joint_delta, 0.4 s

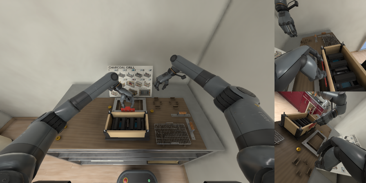R joints 66 44 -55 58 111 -80 -74, 659 -184 200, -1 0 -100, -9 100 0, 23, tips 17 27 124, 25 67 125, 6 66 125, -13 40 67. L joints 45 38 -40 89 94 -85 -25, 515 67 168, -44 0 -90, -17 98 9, 18, tips 17 -22 124, 25 -69 125, 6 -45 63, -14 -43 56. Torso joints 777. Base. Head 0 45. Camera 132 0 694, 71 0 -71, 0 -100 0

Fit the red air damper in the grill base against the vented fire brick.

R500500500500500500500501i500500500m500501500r500500499 L489488489480484517475485t502490498i499510497m500500500r500500500 B500500500 E500501
